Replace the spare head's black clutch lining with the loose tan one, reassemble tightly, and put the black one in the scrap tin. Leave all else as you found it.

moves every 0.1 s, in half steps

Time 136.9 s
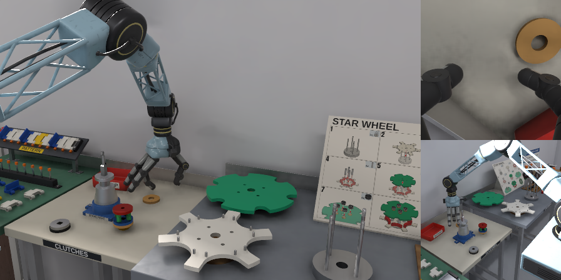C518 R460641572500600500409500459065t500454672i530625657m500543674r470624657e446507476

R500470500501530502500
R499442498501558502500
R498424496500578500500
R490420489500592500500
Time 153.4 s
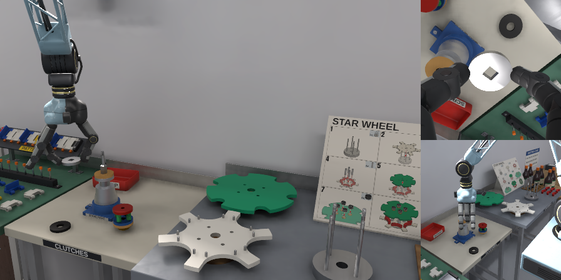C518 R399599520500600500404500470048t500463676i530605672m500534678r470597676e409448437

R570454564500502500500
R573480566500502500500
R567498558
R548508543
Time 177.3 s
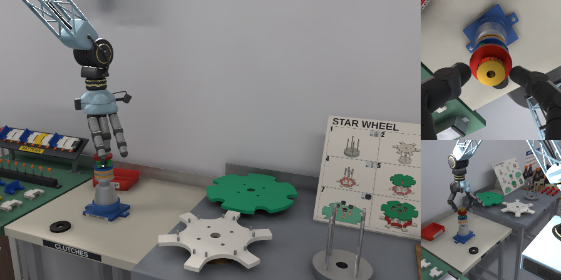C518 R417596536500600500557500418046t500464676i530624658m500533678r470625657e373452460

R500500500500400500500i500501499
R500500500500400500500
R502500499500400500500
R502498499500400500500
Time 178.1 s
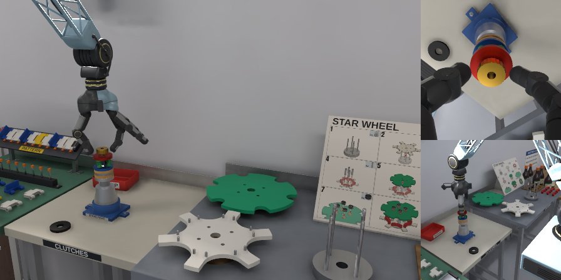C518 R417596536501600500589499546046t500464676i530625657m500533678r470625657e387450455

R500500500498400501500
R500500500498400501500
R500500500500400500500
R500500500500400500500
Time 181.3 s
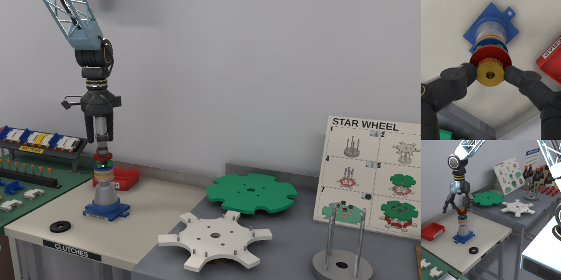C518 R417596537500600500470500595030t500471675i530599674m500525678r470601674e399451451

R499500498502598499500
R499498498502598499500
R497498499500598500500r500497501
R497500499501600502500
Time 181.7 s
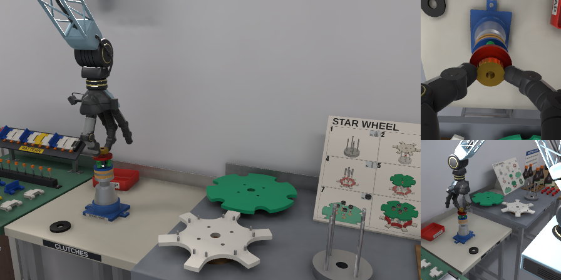C518 R418596537500600500546500589030t500472675i530595676m500525678r470597675e392450453

R497498499501600502500
R497498499500598500500
R497500499500598500500e473500509
R497498499500598500500
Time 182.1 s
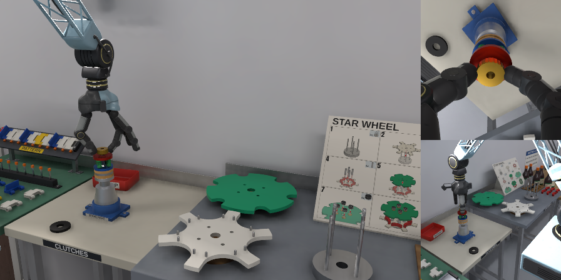C518 R418596536500600500589500546030t500472675i530595676m500525678r470595676e386450455

R497498499500598500500
R497500499500598500500
R497498499500600500500
R497498499500602500500
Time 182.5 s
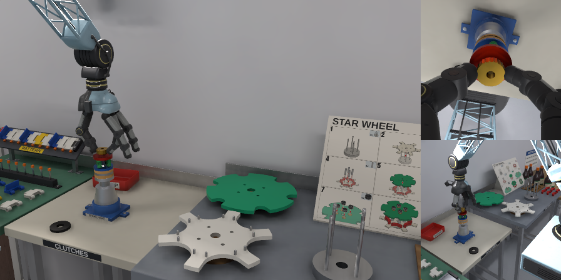C518 R417596536500600500597500478030t500472675i530595676m500525678r470595676e380451457

R498498501500602500500
R497498499500602500500
R497500499500602500500
R498498501500602500500
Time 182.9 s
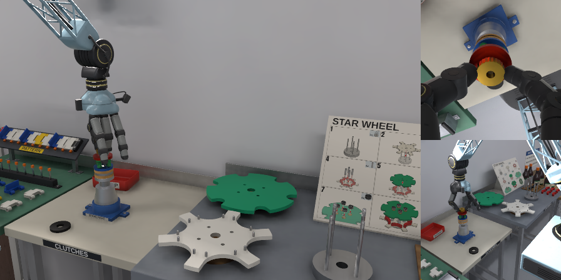C518 R417597536500600500551500414030t500472675i530595676m500525678r470596676e372452460

R499498498500602500500
R499498498500604500500
R499498498500602500500t500510497m500482494r500499500
R500498500500578500500t500505499m500492498
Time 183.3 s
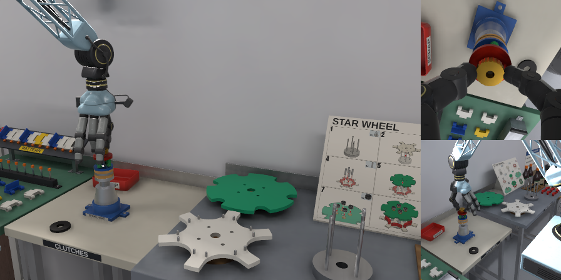C518 R417597536500600500480500402030t500471676i530595676m500524678r470595676e364454464

R500498500502538499500t500501500m500501500r500501500
R499498498500510500500t500499500r500501500
R499498498500500500500m500501500
hold
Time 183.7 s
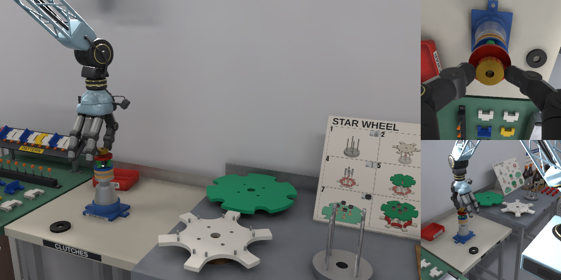C518 R417596536500600500464500407034t500469676i530595676m500526679r470596676e362455464

Rt500499500m500502500
Rt500495499i500504498m500506499r500503498
Rt500493499i500516491m500507499r500516491
R500500500500482500500i500517491m500506500r500517490
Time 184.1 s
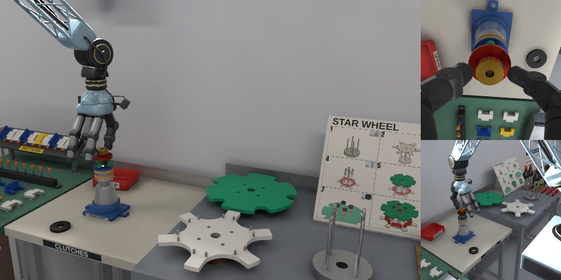C518 R417596536500600500464500407044t500465675i530603672m500532678r470604672e362455464

R500500500500446500500t500498500i500516490m500503500r500516490
R502500499500414500500i500515489r500514490
R502500499500400500500i500512490r500511491
R500500500500400500500i500510492r500509493
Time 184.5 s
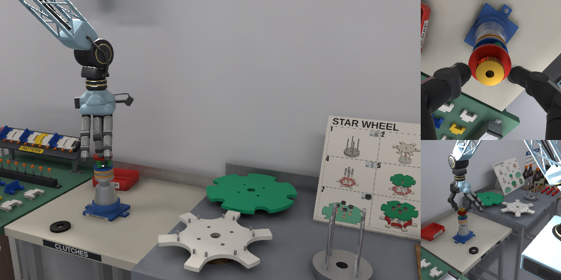C518 R417596536500600500523500403046t500464676i530621660m500533678r470620660e368453462

R500500500500400500500
R500500500500400500500r500503498
R502498499500400500500r500501499
R500500500500402500500
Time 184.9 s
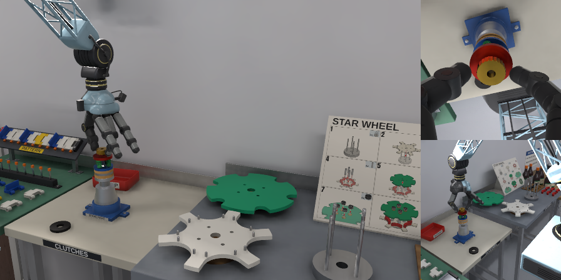C518 R417596536500600500581500441046t500464676i530625657m500533678r470624657e375451459

R500500500500402500500
R500500500500400500500
R500500500500400500500
R502500499500400500500
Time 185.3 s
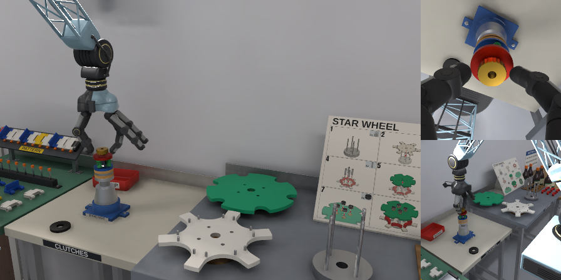C518 R417597536500600500600500507046t500464676i530625657m500533678r470624657e382451457

R500500500500402500500
R500498500500402500500
R500498500500400500500e540498487
R500500500500400500500
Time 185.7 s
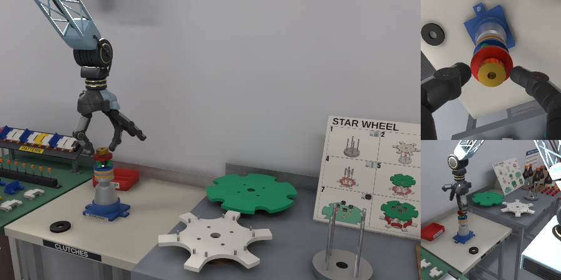C518 R417596537500600500571500571046t500464676i530625657m500533678r470625657e389450454

R502500499500402500500
R500502500498402501500
R500500500498400501500
R500500500500400500500
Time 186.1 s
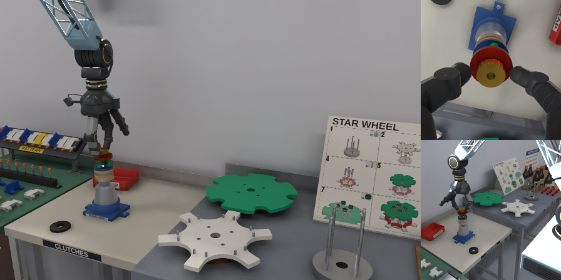C518 R417596537500600500508500600046t500464676i530625657m500533678r470625657e396451452

R500500500500400500500
R500500500500402500500
R502500499500402500500
R502500499500400500500
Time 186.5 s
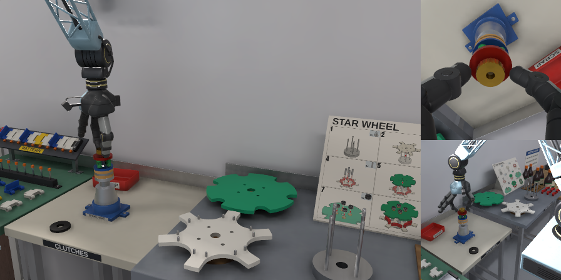C518 R417596537500600500449500586046t500464676i530625657m500533678r470625657e403451450

R500500500500400500500
R501502502500400500500
R500500500500402500500
R499500498499402498500m500499500
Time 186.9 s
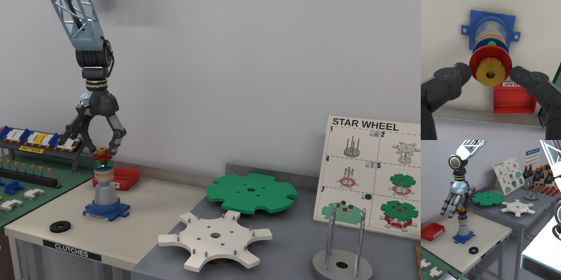C518 R417596536500600501403500524046t500464676i530625657m500533678r470625657e411453447

R500500500499400498500t500504500m500496500
R500502500498398501500t500507500m500492500
R500500500498426501500t500510500m500490500
R500500500500464500500t500501500m500499500
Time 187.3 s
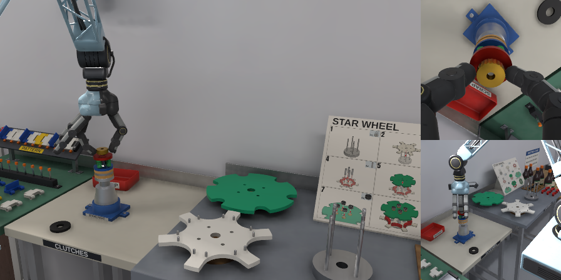C518 R417596536500600500406500465033t500470676i530625657m500527678r470625657e418455445

Rt500503499i500498502m500494498r500498502
Rt500506498i500493506m500488496r500494505
Rt500510497m500484495r500493506
R500500500500514500500t500505499i500493506m500492498r500492506
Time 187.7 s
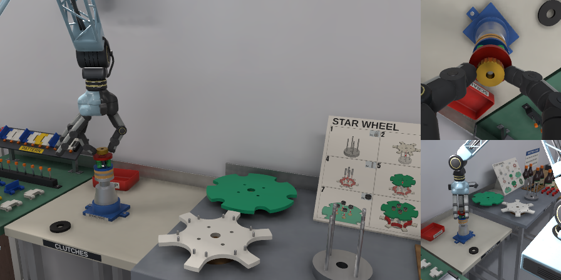C518 R417597537500600500407500464031t500471675i530619662m500525677r470619661e419455445

R500498500500550500500t500503499i500492506m500494498r500492506
R500498500500584500500i500492506m500495498r500492506
R500500500500600500500i500492506m500494498r500492505
R500500500500602500500t500505499i500492505m500492498r500492505
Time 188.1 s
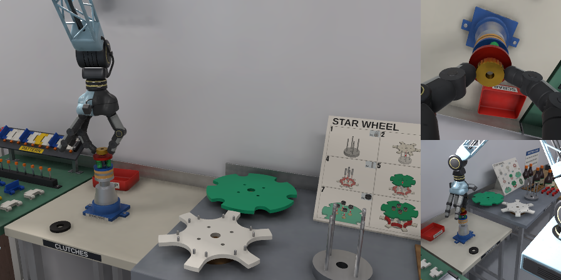C518 R417597537500600500401500512032t500470675i530611668m500525677r470611667e413454447

R501498497500604500500t500506498m500490497r500492505
R499498498502604499500t500507498i500498501m500488497r500492505e468492507
R499498498502604499500t500509497i500496502m500486495r500492505
R501498497501602502500t500510497i500495503m500485495r500492504
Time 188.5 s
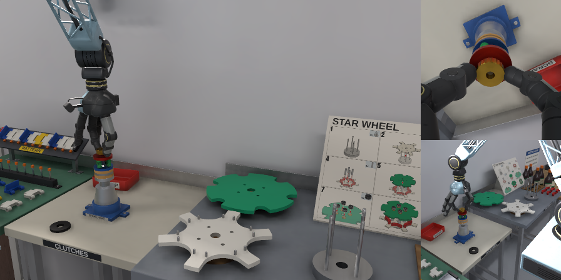C518 R417597537500600500441500581031t500471675i530605672m500525677r470600674e406452449

R499498498501602502500t500511497m500484495
R499498498500602500500i500496502
R499498498500602500500r500497501
R497498499500602500500
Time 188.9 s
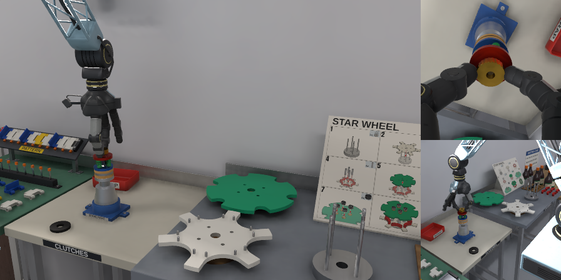C518 R418597537500600500501500600030t500472675i530600674m500525678r470596676e398451451

R497498499500600500500i500498501m500483494
R497498499500598500500
R497498499500598500500
R497498499500598500500
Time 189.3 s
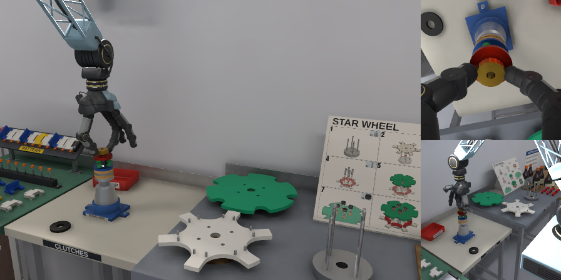C518 R418597536500600500572500570030t500472675i530598675m500525678r470594676e391450454

R497498499500598500500
R497498499500598500500
R497498499500600500500
R497498499500600500500
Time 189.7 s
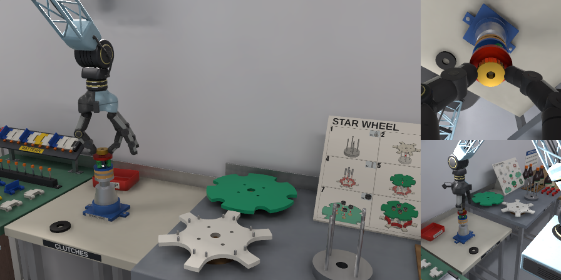C518 R417597536500600500599500516030t500472675i530598675m500525678r470594676e385451456

R497498499500598500500
R497498499500600500500
R497498499500602500500
R497498499500602500500
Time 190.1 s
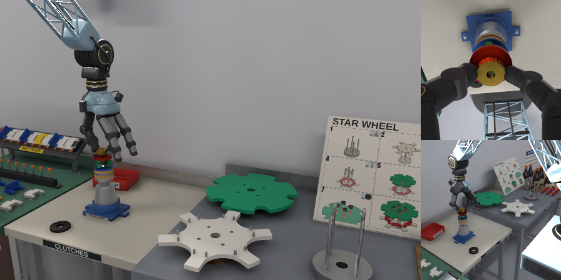C518 R417597536500600500580500440030t500472675i530598675m500526678r470594676e377451459

R497498499502602499500
R499498498502602499500
R499498498500604500500
R500498500500604500500
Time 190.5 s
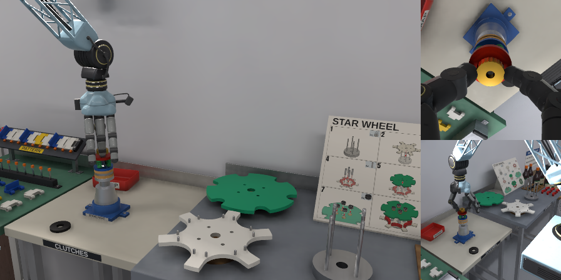C518 R417597536500600500520500402030t500472675i530598675m500525678r470594676e370453462

R500498500500602500500
R499498498500598500500t500508498i500499500m500486496
R499498498500566500500t500503499m500495498
R499498498500528500500t500500499i500501500m500501500
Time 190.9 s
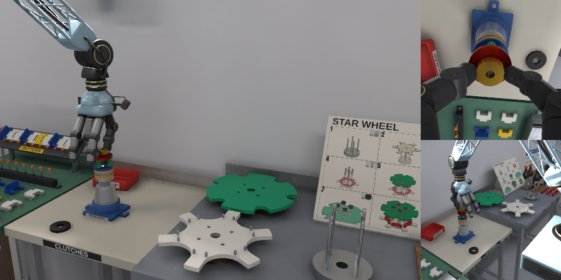C518 R417597536500600500464500407031t500471676i530597675m500525678r470594676e362455465

Rt500499500i500501500
R500498500500500500500m500501500
Rm500501500
Rt500498500m500503500
Rt500495500i500507496m500506500r500509496
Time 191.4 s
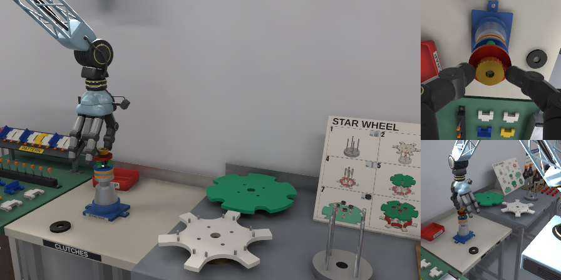C518 R417597536500600500464500407036t500469676i530598675m500528678r470594676e362455465

R500500500500498500500t500493500i500514491r500519490
R500500500500472500500t500496500i500515490m500504500r500520489
R500500500500434500500i500515489r500516489
R502500499500408500500i500514490r500512490
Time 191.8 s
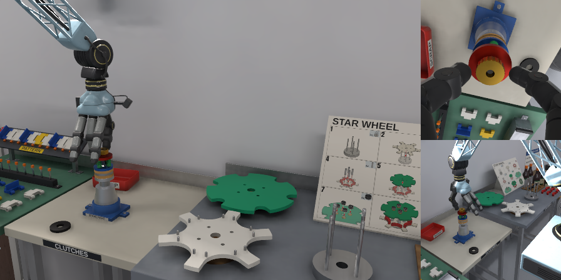C518 R417597536500600500492500400046t500464676i530615664m500533678r470615665e364454464

R502500499500400500500r500510492
R500500500500400500500i500507495
R500500500500400500500r500504497
R500498500500400500500
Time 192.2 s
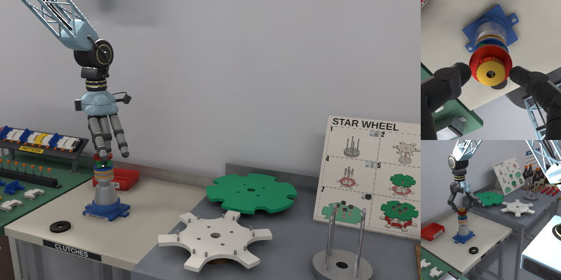C518 R417597536500600500552500415046t500464676i530624658m500533678r470624657e372452461

R500498500500400500500i500501499
R500500500500402500500
R500500500500402500500
R500500500500400500500
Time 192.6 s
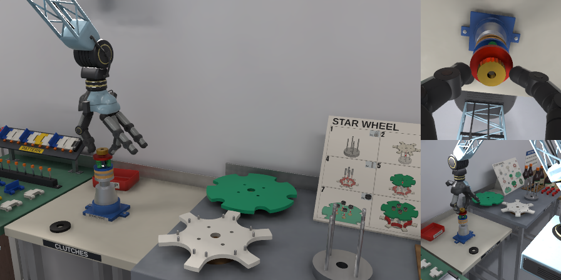C518 R417597536500600500597500477046t500464676i530624657m500533678r470625657e379451458

R499500498500400500500
R500500500500400500500
R500500500498402501500
R502498499500402500500
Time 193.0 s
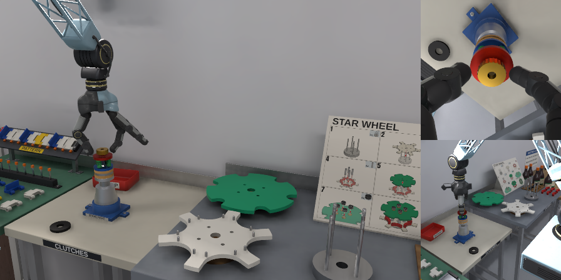C518 R417597536500600500589500546046t500464676i530625657m500533678r470625657e386450456

R502500499500400500500e539500485
R500500500500400500500
R500500500500400500500
R500500500500402500500
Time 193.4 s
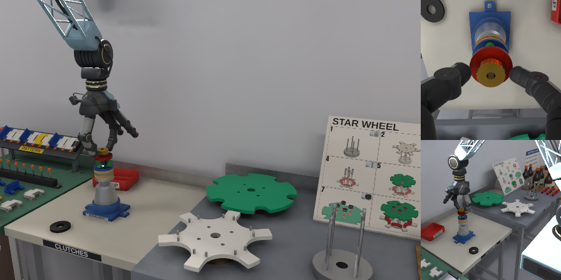C518 R417597537500600501545500589046t500464676i530625657m500533678r470625657e393450453

R499500498500402500500
R500500500498400501500
R500500500497400499500
R500500500499400498500
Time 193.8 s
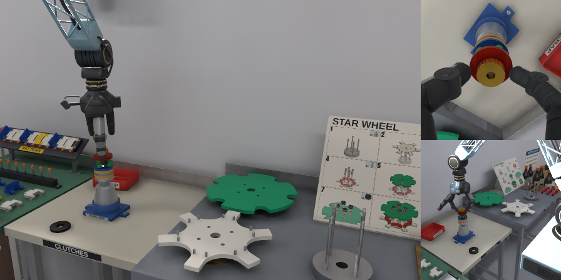C518 R417597536500600500468500595046t500464676i530625657m500533678r470625657e400451451

R500500500500402500500
R500500500500402500500
R503502501500400500500
R500500500500400500500
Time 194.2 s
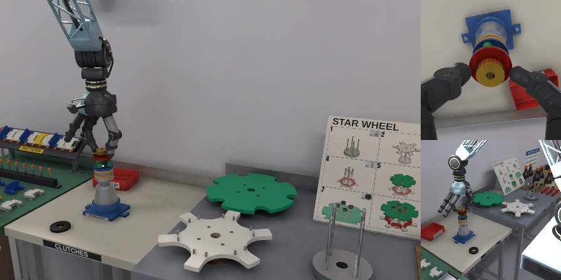C518 R417597536500600500414500551046t500464676i530625657m500533678r470625657e407452448

R500500500498400501500
R500500500498400501500t500502500m500498500e547514488
R500502500500400500500t500505500m500495500
R503500501500404500500t500509500m500491500
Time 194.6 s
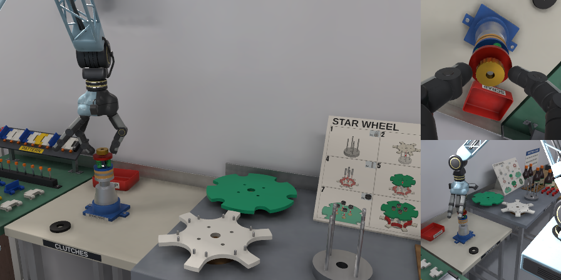C518 R417597537500600500401500483041t500466676i530625657m500530678r470625657e416455446

R500500500500438500500t500511500m500490500
R500500500500474500500t500502500m500497500
Rt500504499i500496503m500493498r500498502
Rt500508497i500493506m500486495r500494505
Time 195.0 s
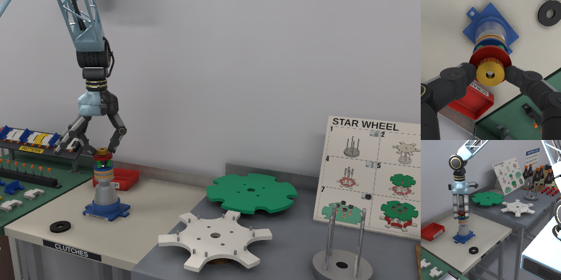C518 R417597536500600500407500464032t500470676i530624658m500526678r470624657e419456445

Rt500511496i500493506m500484494r500490508
R500500500500524500500t500512496i500492506m500483494
R500500500500562500500i500492506r500492506
R500498500500592500500t500511497i500492506r500492505
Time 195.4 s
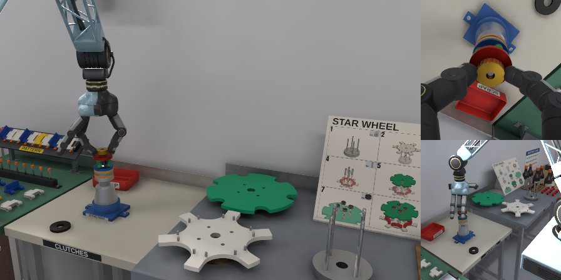C518 R417597537500600500400500490029t500472675i530613666m500525677r470614666e417455446

R500498500500602500500i500492505r500492505
R500498500500602500500i500492505r500492505
R499498498500602500500i500492505r500492505
R499498498500602500500i500492505r500492505
